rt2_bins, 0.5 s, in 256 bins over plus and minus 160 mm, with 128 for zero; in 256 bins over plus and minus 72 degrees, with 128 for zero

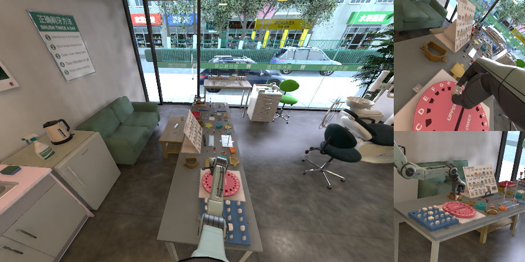R 777 -51 88, 0 0 -100, 99 11 0, 13, tips 19 33 149, 21 76 151, 8 54 76, -14 52 67. Base. Head 5 36. Camera 120 8 938, 81 7 -59, 8 -100 0

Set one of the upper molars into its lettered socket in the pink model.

0 128 127 128 128 128 128 255 128 128 128 128 128 128 128 128 128 128 128 128 162 129 132 128 128
